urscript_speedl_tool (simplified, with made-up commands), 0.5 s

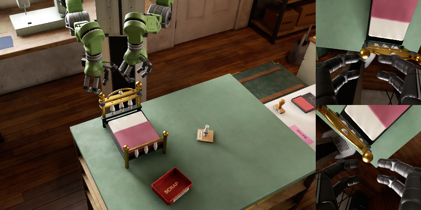R -213 891 1031, 0 100 0, -27 0 -96, 34, tips 18 -25 131, 18 25 131, -18 25 131, -18 -25 131. L -62 891 1108, 0 100 0, -83 0 -56, 34, tips 18 25 131, 18 -25 130, -18 -25 130, -18 25 130. Base. Camera 1117, 2 69 73, 100 -3 0

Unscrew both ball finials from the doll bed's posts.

right: speedl(in_tool([0.017, -0.003, 0.083, 0.00, 0.00, 0.00]), a=5)
right: rq_move(220)
right: set_thumb([0.000, -0.002, 0.000])
right: set_index([0.000, -0.002, -0.001])
right: set_middle([0.000, -0.002, -0.001])
right: set_ring([0.000, 0.002, -0.001])
left: speedl(in_tool([0.011, -0.013, 0.084, 0.00, 0.00, 0.00]), a=5)
left: rq_move(215)
left: set_thumb([0.000, 0.001, 0.003])
left: set_index([0.000, 0.001, 0.001])
left: set_middle([0.000, 0.001, 0.001])
left: set_ring([0.000, -0.001, 0.001])
set_base([0.000, 0.000, 0.000])
